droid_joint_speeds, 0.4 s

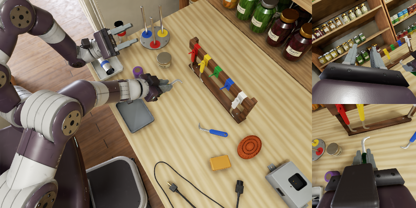R joints -46 38 20 88 69 -29 -39, 533 157 122, 77 15 -63, 15 -99 -5, 17. L joints 37 7 48 116 -47 -98 147, 473 297 300, 95 -19 24, 0 -78 -62, 40. Torso joints 715. Camera 398 -247 831, 8 44 -89, 92 -38 -10

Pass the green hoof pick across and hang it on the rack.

[0.39, -0.62, 0.93, 0.00, -2.05, -0.41, 2.55, 1.00, -0.03, 0.14, 0.05, -0.15, -0.25, -0.03, -0.13, 0.57, 0.000]
